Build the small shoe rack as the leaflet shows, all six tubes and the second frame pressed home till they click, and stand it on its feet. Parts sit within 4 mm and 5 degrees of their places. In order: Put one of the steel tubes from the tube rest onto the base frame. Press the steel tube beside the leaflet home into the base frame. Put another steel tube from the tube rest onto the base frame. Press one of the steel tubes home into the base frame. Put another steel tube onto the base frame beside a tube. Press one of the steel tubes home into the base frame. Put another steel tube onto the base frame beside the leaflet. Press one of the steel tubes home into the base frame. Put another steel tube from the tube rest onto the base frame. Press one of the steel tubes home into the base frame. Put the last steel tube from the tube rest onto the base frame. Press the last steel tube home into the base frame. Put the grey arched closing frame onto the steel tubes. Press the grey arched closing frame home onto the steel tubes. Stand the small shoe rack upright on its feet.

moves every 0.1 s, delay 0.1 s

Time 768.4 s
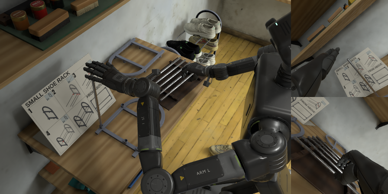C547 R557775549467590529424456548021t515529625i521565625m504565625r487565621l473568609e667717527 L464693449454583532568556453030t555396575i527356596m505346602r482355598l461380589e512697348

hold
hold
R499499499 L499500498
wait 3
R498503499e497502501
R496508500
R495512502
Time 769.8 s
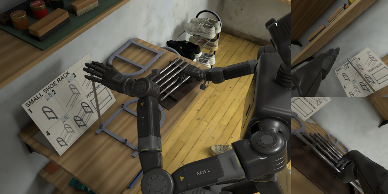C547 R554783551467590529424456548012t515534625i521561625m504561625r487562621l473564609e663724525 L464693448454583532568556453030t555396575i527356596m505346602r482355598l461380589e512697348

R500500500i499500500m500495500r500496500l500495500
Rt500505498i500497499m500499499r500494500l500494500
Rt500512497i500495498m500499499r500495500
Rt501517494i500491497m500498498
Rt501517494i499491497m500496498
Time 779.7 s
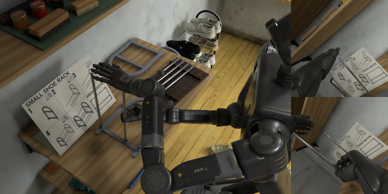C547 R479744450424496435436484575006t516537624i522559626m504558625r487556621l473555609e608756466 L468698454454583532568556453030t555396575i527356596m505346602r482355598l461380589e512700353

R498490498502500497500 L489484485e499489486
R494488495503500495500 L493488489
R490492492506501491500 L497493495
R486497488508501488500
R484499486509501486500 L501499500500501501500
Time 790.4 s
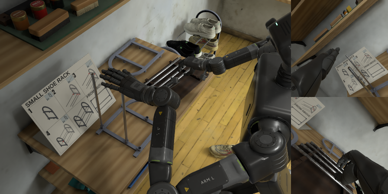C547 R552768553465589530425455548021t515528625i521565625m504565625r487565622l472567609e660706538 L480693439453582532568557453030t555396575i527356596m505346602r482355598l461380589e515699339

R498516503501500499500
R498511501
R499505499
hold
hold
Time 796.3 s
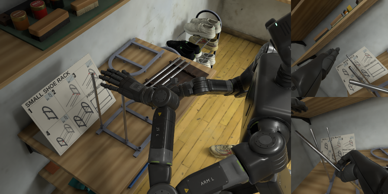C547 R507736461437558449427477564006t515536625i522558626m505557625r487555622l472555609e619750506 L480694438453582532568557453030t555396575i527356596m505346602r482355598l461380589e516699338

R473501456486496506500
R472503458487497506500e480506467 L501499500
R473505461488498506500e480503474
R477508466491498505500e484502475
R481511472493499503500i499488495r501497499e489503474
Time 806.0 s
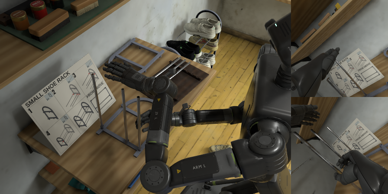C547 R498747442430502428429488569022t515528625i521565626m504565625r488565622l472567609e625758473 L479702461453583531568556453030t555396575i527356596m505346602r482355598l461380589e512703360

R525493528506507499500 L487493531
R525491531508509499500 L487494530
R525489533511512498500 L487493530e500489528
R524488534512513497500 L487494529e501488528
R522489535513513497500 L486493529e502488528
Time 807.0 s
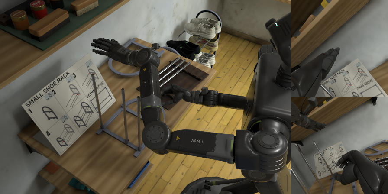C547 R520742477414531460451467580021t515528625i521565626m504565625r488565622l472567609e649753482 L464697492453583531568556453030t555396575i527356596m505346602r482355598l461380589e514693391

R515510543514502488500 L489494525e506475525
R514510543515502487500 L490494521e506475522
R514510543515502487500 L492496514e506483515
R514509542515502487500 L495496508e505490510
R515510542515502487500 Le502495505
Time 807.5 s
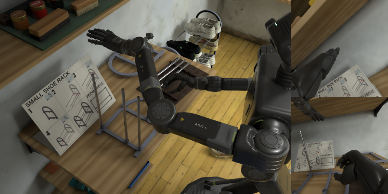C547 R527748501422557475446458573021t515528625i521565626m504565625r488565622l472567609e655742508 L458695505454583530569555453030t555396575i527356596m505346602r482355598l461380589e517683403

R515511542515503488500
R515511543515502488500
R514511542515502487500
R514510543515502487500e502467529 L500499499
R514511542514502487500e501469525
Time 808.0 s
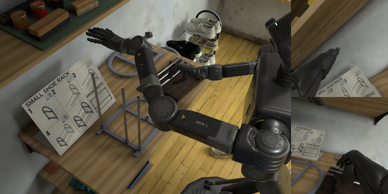C547 R535755524436577496438452562021t515528625i521565626m504565625r488565622l472567609e659727525 L458694506453583530568556453030t555396575i527356596m505346602r482355598l461380589e517682404

R514511542515502487500e500472521
R514512542515502487500e498476518
R514513541514502488500e497479515
R512514538513502489500e496485511
R509517531511502491500e495495505
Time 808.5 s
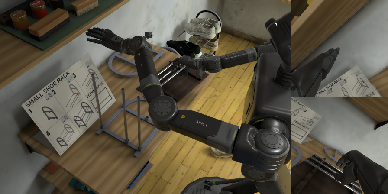C547 R543763550457588521429453551021t515528625i521565626m504565625r488565622l472567609e658712537 L458694506453583530568556453030t555396575i527356596m505346602r482355598l461380589e517682404

R505520525509501493500e494504501
R502522515505501496500e494512496
R499520508503501498500
R499515503
R499510501
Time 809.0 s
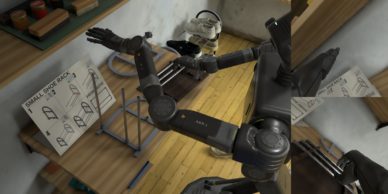C547 R545773560465588531425454548021t515528625i521565626m504565625r488565622l472567609e655717535 L457694506453583530568556453030t555396575i527356596m505346602r482355598l461380589e517682404

R500504499
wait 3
R500499499
hold
L501498497
hold
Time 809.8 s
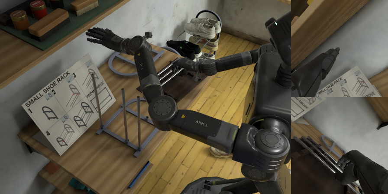C547 R545776561465588532425454548021t515528625i521565626m504565625r488565622l472567609e655718534 L458694506453583530568556453030t555396575i527356596m505346602r482355598l461380589e517682404

hold
hold
R499502500
R497507502500499500500
R494512503
R493514504t500503500i500496500m500497500r500496500l500497500
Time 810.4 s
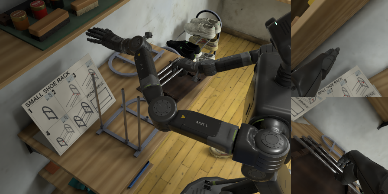C547 R544777561465588531425454547021t515528625i521565626m504565625r488565622l472567609e654720534 L458694506453583530568556453030t555396575i527356596m505346602r482355598l461380589e517682403

R494514504t500505500i500494500m500495500r500494500l500495500
R496511503t500505500i500494500m500495500r500494500l500495500
R498505502t500505500i500494500m500495500r500494500l500495500
R499502500t500505500m500495500r500494500l500495500
Rt500501500i500499499m500495500r500494500l500495500
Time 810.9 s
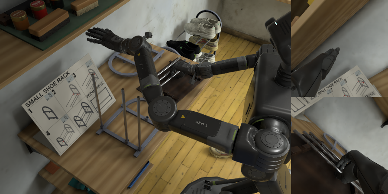C547 R541784563465588531425454547011t515534625i521559626m504559625r488558622l472561609e650725531 L457694506453583530568556453030t555396575i527356596m505346602r482355598l461380589e517682403

Rm500495500r500495499l500495500
Rt500503499i500496499m500500499r500498499l500494500
Rt501510497i499493499m500499499l500496500
Rt501516495i499490497m500498498r500498499
Rt501518494i499490496m500496498
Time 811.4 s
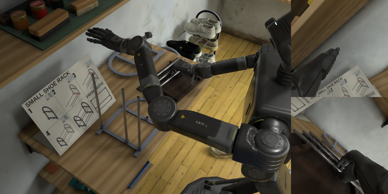C547 R541784564465588531425454547007t515535625i521557626m504556625r488554622l472553609e650725531 L457694506453583530568556453030t555396575i527356596m505346602r482355598l461380589e517682403

hold
hold
Rr501497499
R501497498
R501497497
R501497497
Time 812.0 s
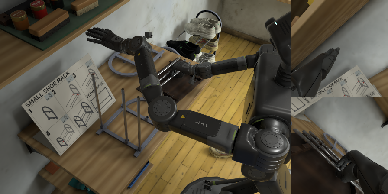C547 R541784563465588531425454547005t515536624i521557625m504556625r488554622l473553609e650725531 L457694506453583530568556453030t555396575i527356596m505346602r482355598l461380589e517682403

hold
hold
hold
R500495499
R500490499
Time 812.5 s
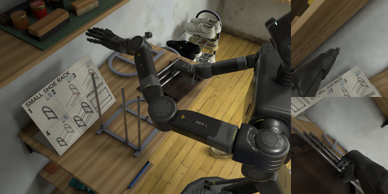C547 R541784563465588531425454547005t515536624i521556625m504556625r488554622l473553609e650725531 L457694506453583530568556453030t555396575i527356596m505346602r482355598l461380589e517682403

R500483498
R499476497499500501500
R494471495497500502500e499480515
R487468492494499503500
R477468488491499505500
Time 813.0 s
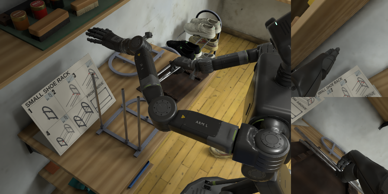C547 R539773562463589529426454548004t515536624i521556625m504555625r488553622l473552609e651719535 L458694506453583530568556453030t555396575i527356596m505346602r482355598l461380589e517682403

R470470484488499507500
R464472480485498508500
R462472479483498509500
R460472479483498509500
R460472478483498510500
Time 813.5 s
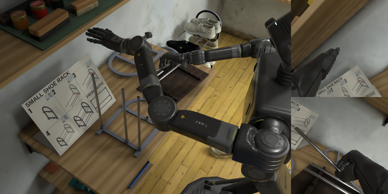C547 R522759552452588506430458558004t515536624i521556625m504555625r488553622l473552609e642717540 L457694506453583530568556453030t555396575i527356596m505346602r482355598l461380589e517682403

R460473478483498510500
R460474478483498509500
R460473478483498509500
R460473478483499509500
R460475476483499510500e466509493
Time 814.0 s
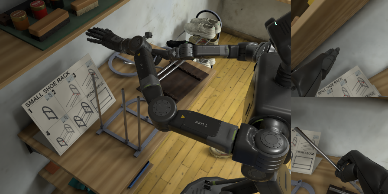C547 R500746540439576478434466567004t515536624i521556625m504555625r488553622l473552609e626722539 L457694506453583530568556453030t555396575i527356596m505346602r482355598l461380589e517682403

R461477475484499510500e466510491
R463481471484498509500e466513486
R465487467485498508500e467517480
R467492462486499508500e468520474
R468498458486499508500
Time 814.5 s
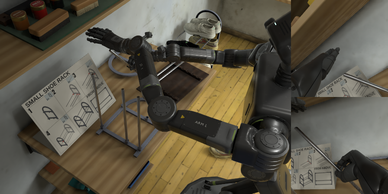C547 R480736525430557457436477573004t515536624i521556625m504555625r488553622l473552609e609728533 L457694506453583530568556453030t555396575i527356596m505346602r482355598l461380589e517682403

R471502457487499507500
R472504458489499507500
R476507462491499505500t500516495i500492498r500497498
R480509468493500504500
R486510476
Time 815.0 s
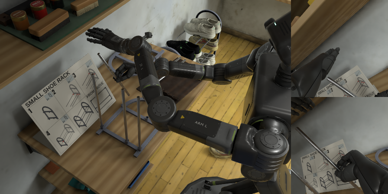C547 R465738504426539446437485576004t515537624i521557626m504555625r488553621l473552609e595738516 L457694506453583530569556453030t555396575i527356596m505346602r482355598l461380589e517682403

R490511483499500501500i499490497r500498499
R494508489
R497505492
R499501496
hold
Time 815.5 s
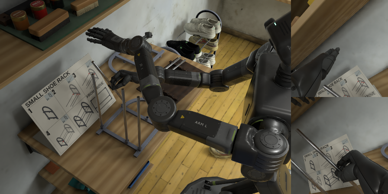C547 R461743497425537445437486576004t515537625i521557626m504555625r487553621l473552609e590742507 L457694506453583530568556453030t555396575i527356596m505346602r482355598l461380589e517682404

hold
hold
hold
Rt499515494i499490496
R501499498
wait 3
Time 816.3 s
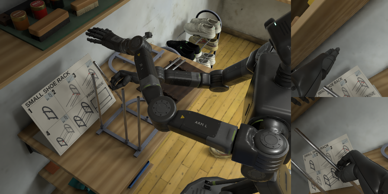C547 R461743497425537445437486576004t515536624i521556626m504555625r487553621l473552609e590742507 L457694506453583530568556453030t555396575i527356596m505346602r482355598l461380589e517682404

R501500500500500501500
R501503500500499502500
R501506501500499503500
R500507500500499503500
R499506499
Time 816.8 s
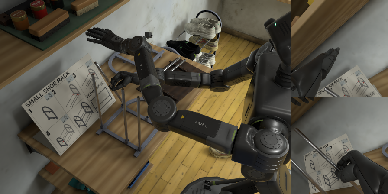C547 R461745498425534444437484576004t515536624i521556626m504555625r487553621l473552609e591742507 L457694506453583530568556453030t555396575i527356596m505346602r482355598l461380589e517682404

R498504497
R498501496499500501500
R500500497499500502500 L502500499e500496500
R503498500498500504500 L504503502e501493501
R507498503497500505500 L506506506501499500500e503492505
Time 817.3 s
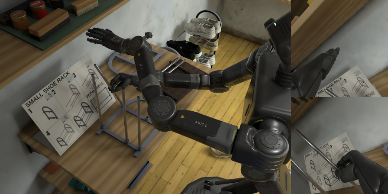C547 R460747497424532443437483576004t515536624i521556626m504555625r487553621l473552609e590742506 L458695506453583531569556453030t555396575i527356596m505346602r482355598l461380589e517681404

R509498505496500505500 L509510510e505493509
R509499505496500505500 L511513512e506494512
R508498505496500506500 L510514510e506498510
R508498504496500506500 L507513508e506500510
R508498504496500505500 L505515504501500500500
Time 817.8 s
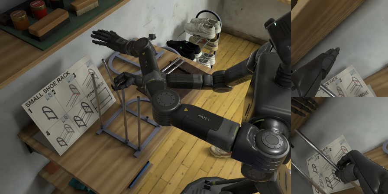C547 R464746500421520442438483577004t515536624i521556626m504555625r487553621l473552609e594743508 L462701512453583531569556454030t555396575i527356596m505346602r482355598l461380589e519678407

R508498504496500505500 L502515500
R508497504496500506500 L501513498
R509499504496500505500 L501509498
R509500504497500505500
R509500504497500505500
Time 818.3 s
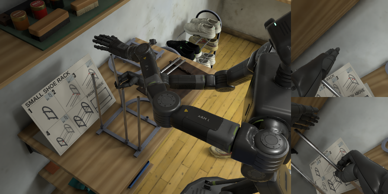C547 R468745503420509441440483578004t515536624i521556626m504555625r487553621l473552609e598744509 L462708513453583531569556455030t555396575i527356596m505346602r482355598l461380589e520681409

R508500504497500505500 L501498499
R508501504497500504500
R506501503498500503500
R505501501498500502500
hold
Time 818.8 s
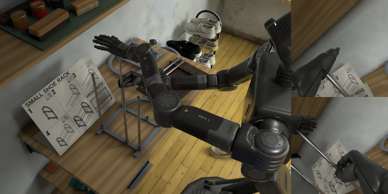C547 R471746506420501440441483579004t515536624i521556626m504555625r487553621l473552609e601744511 L462708513453583531569556455030t555396575i527356596m505346602r482355598l461380589e520682409

R501499499
hold
hold
hold
R501500499 L501502498
R501501499 L501505498
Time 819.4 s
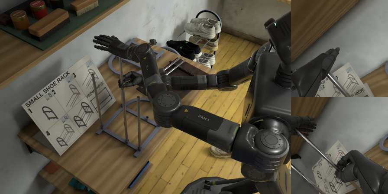C547 R471746506420500440441483579004t515536624i521556626m504555625r487553621l473552609e601744511 L462708513453583531569556455030t555396575i527356596m505346602r482355598l461380589e520682409

R500502499 L501509498500500501500
R500502499 L500512498
L501513499
R501500498499500500500 L501512498
L501511498
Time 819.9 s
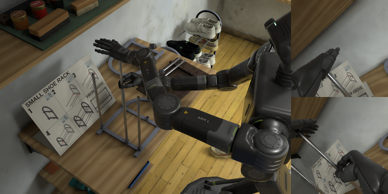C547 R471748506420500440441483579004t515536624i521556626m504555625r487553621l473552609e600744511 L462714513453582531569557454030t555396575i527356596m505346602r482355598l461380589e521685409

R501498499 L500511498
L500513498t500500499
L499516498500499500500
L498518498500499500500
L497520499
